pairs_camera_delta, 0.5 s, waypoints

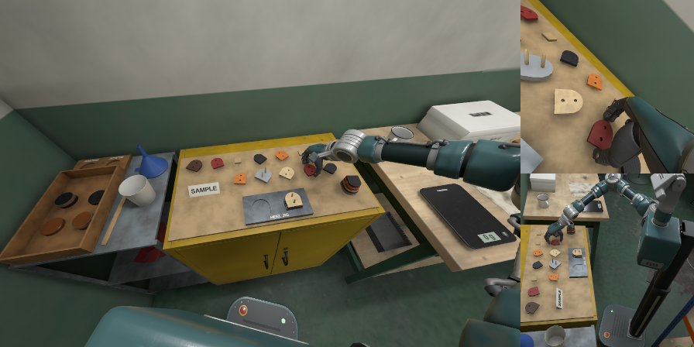R 202 -24 692, 0 63 78, -34 -73 59, 58, tips 15 10 125, 24 84 126, 6 83 125, -10 40 66, -21 39 59. Base. Head 12 51. Camera 558, 0 -63 -78

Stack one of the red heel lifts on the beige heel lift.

position x=+0 y=+5 z=+7 rotation rx=+0.2 ry=+0.0 rz=+0.0 grip=-26 thumb thumb_x=+0 thumb_y=+8 thumb_z=+0 index index_x=-1 index_y=-9 index_z=+0 middle middle_x=+0 middle_y=-9 middle_z=+0 ring ring_x=+0 ring_y=+0 ring_z=+0 little little_x=+0 little_y=+0 little_z=+0 | base forward=+0 left=+0 turn_left=+0.0
